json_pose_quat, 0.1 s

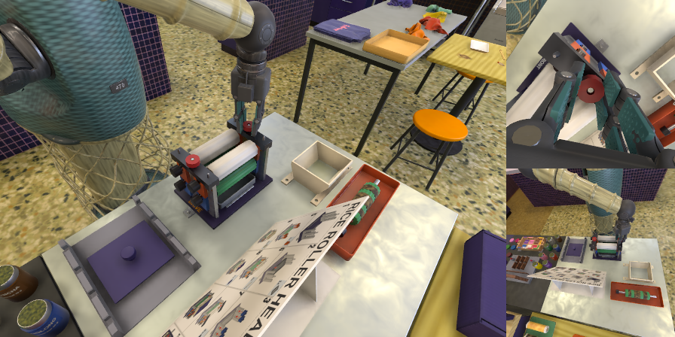R 649 44 1033, 0 0 -100, 97 26 0, 26. Base. Camera 914 -418 1432, -32 60 -73, 86 51 5
{"arm": {"position": [0.649, 0.044, 1.033], "rotation": [0.001, -0.608, -0.794, -0.001], "gripper": 0.026}, "base": [0.000, 0.000, 0.000]}

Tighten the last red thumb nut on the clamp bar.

{"arm": {"position": [0.649, 0.045, 1.035], "rotation": [0.001, -0.736, -0.677, -0.005], "gripper": 0.038}}
